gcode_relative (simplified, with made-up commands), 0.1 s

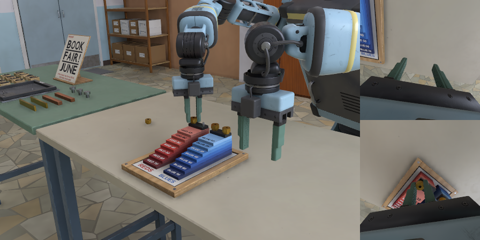R 583 -36 93, 0 -1 -100, -95 31 0, 19. L 600 311 136, 0 -1 -100, -33 94 -1, 66. Base. Camera 994 852 434, -36 -87 -33, -92 40 -5

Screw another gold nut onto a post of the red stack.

T1 G91 G1 X0.0 Y0.0 Z0.0 A0.2 B0.1 C0.0 S28.6
